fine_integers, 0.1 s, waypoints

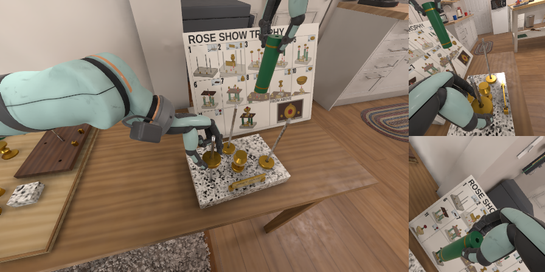R 639 -132 280, 0 0 -100, 89 45 0, 21, tips 13 21 104, 20 54 105, 5 55 105. L 487 -14 124, -34 -36 -87, -73 68 0, 20, tips 13 -18 104, 13 -62 105, 6 -38 54. Base. Head 0 21. Camera 318 0 370, 68 0 -74, 0 -100 0
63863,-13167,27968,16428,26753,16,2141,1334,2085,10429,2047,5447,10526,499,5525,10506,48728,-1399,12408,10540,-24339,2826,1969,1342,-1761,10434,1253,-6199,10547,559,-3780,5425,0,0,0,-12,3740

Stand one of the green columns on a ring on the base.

63841,-13193,28005,16553,26688,-60,727,1497,3696,10016,1909,4643,10303,533,4699,10192,48758,-1347,5005,10528,-24304,2878,471,1405,-2440,10334,1393,-5493,10450,562,-3781,5372,-4,-14,-1,81,3819
